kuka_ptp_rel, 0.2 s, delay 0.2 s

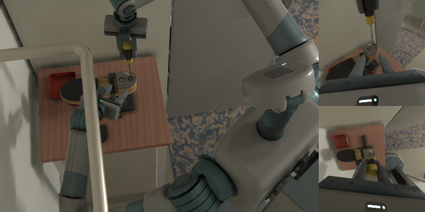R joints 113 13 -105 91 113 -81 122, 595 13 347, 0 0 -100, -76 -65 -1, 31. L joints 34 41 -32 124 -109 68 -11, 570 95 218, 33 -73 -60, -91 -42 0, 50. Torso joints 711. Base. Camera -95 530 1586, 34 -33 -88, -68 -73 1

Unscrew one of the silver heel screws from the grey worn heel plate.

R: PTP_REL {A1 -2.17, A2 0.65, A3 3.02, A4 -0.15, A5 -1.82, A6 -2.14, A7 -22.70}
R: GRIP(0.0)
L: PTP_REL {A1 0.03, A2 -0.03, A3 -0.02, A4 -0.09, A5 0.02, A6 0.00, A7 -0.04}
